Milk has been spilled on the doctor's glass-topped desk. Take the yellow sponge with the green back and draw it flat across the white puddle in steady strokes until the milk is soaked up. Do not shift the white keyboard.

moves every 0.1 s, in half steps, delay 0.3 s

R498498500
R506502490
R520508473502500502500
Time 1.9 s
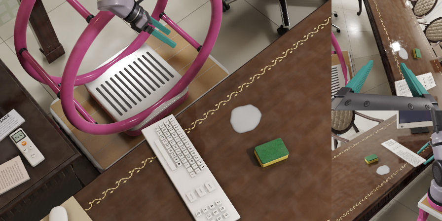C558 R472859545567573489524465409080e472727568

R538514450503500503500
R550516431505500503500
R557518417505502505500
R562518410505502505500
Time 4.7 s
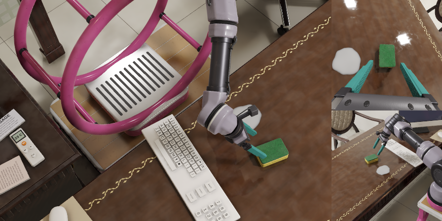C558 R537892460553585504524490404080e511793543

R535548502500502500500
R533548503
R530544504
R523536501
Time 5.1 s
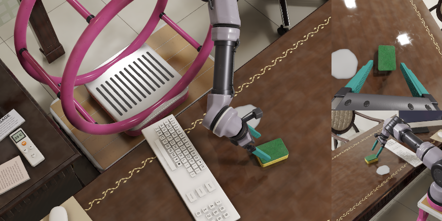C558 R542898460553585504525490404080e512797543

R519530502
R513520503
hold
hold
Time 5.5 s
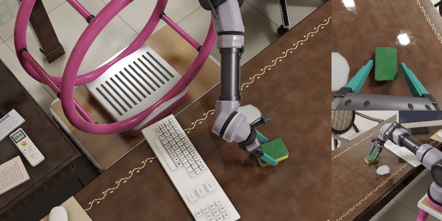C558 R548908460553585504524490403080e513807543

R498498500500500500471
hold
hold
hold
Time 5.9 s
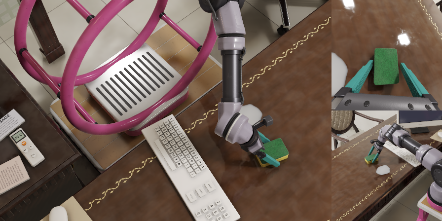C558 R549909460553585504524490403080e513808543

hold
hold
hold
hold
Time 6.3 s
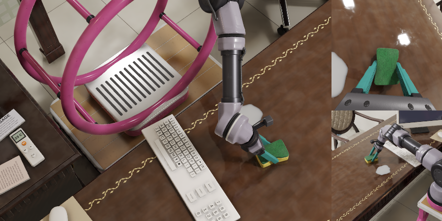C558 R549909460553585504524490403052e513808543

hold
hold
R497496503
hold
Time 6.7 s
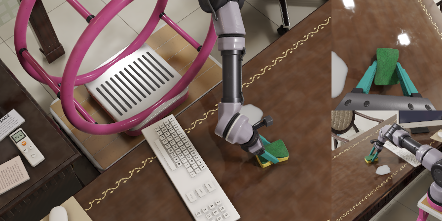C558 R549909460553585504524490403052e513808543

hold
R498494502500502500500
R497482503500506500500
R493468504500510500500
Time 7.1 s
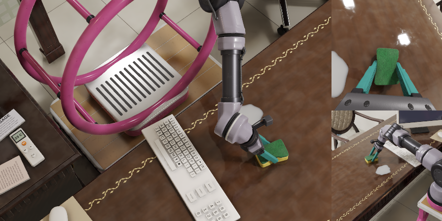C558 R549909460553585504524490403052e513808543

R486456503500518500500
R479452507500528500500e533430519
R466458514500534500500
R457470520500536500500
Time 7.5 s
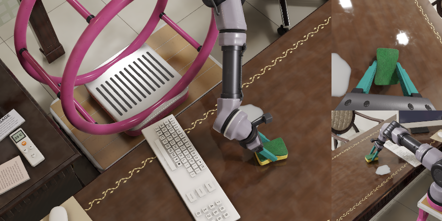C558 R548904461553585500516490402056e516800545

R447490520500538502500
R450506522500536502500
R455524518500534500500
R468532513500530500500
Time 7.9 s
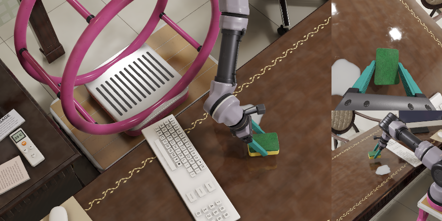C558 R541898463552585488494490401063e520788548

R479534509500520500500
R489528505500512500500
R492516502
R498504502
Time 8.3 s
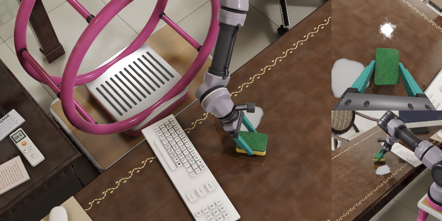C558 R533903467547585477472490405066e523783550

hold
hold
R503508514
R509518529
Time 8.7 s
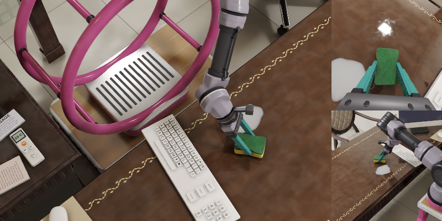C558 R532907467547585475468490406052e524786550

R512516544
R512506551
R512500555
R512500555
